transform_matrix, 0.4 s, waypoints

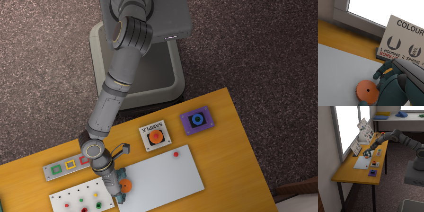R 635 -124 13, 6 37 -93, 98 -18 0, 31, tips 13 9 91, 13 69 92, 5 37 62. Camera 716 -51 1269, -24 6 -97, 19 98 1
matrix: 0.167 0.984 0.063 0.635 0.911 -0.179 0.371 -0.124 0.377 -0.005 -0.926 0.013; gripper: 0.031; thumb: 0.013 0.009 0.091; index: 0.013 0.069 0.092; middle: 0.005 0.037 0.062

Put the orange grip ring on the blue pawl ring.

matrix: 0.168 0.984 0.064 0.636 0.911 -0.180 0.372 -0.122 0.377 -0.004 -0.926 0.004; index: 0.013 0.070 0.091
